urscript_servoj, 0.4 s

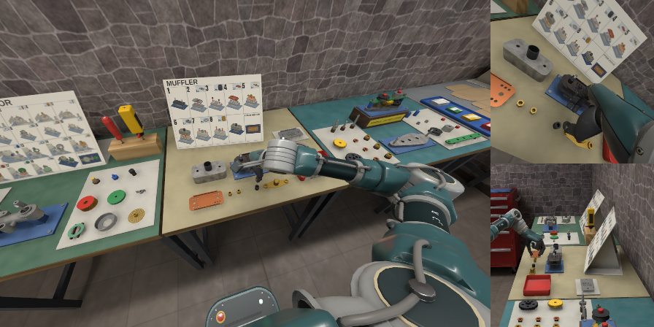R joints 54 61 -61 133 41 -83 67, 462 -162 76, 0 1 -100, 100 -1 0, 26, tips 15 26 124, 23 68 126, 7 67 125, -10 42 60, -22 41 54. Torso joints 689. Base. Head -16 49. Camera 127 -26 547, 63 -18 -75, -28 -96 0
servoj([0.9358, 1.0721, -1.0693, 2.3182, 0.7177, -1.4442, 1.1611])
rq_move(185)
set_thumb([0.015, 0.026, 0.124])
set_index([0.023, 0.068, 0.126])
set_middle([0.007, 0.067, 0.125])
set_ring([-0.010, 0.042, 0.060])
set_little([-0.022, 0.041, 0.054])
set_torso([0.689])
set_base([0.000, 0.000, 0.0000])
set_head([-0.2803, 0.8486])

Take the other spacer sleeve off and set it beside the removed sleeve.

servoj([1.1367, 0.8946, -1.0293, 2.1000, 0.8579, -1.5541, 1.0400])
rq_move(184)
set_thumb([0.015, 0.025, 0.124])
set_ring([-0.010, 0.042, 0.064])
set_little([-0.022, 0.040, 0.058])
set_base([0.000, 0.000, 0.0005])
set_head([-0.2791, 0.8480])
